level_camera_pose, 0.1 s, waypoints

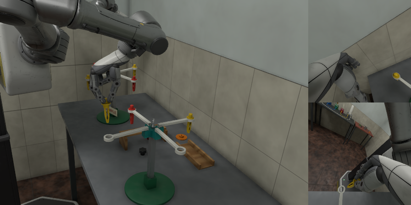R -126 315 769, 2 100 1, -100 2 -1, 3, tips 17 41 134, 26 59 135, 7 62 136, -11 47 60. L -163 274 1639, 0 100 0, -80 0 -60, 104, tips 9 10 133, 25 -112 135, 7 -113 135, -11 -113 131. Base. Camera 705, 2 39 92, 100 -5 0
R468579442502600501400502499003t500500500i500500500m500500500r500500500 L459568660500600500420500440104t500500500i500500500m500500500r500500500 B500500500

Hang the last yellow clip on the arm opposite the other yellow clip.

R470587439503600500400503499000t499513496i498495498m500491496
